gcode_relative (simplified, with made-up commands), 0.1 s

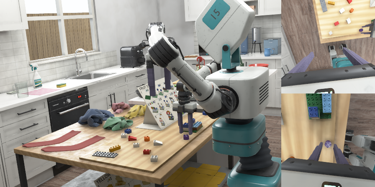R 390 -184 55, 0 0 -100, -99 12 0, 48. L 326 181 371, 0 0 -100, 0 -100 0, 128. Base. Camera -375 1425 657, 53 -82 -20, -85 -53 -8

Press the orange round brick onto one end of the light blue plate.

T1 G91 G1 X11.1 Y4.5 Z5.0 A-0.1 B0.0 C-1.5 S47.6
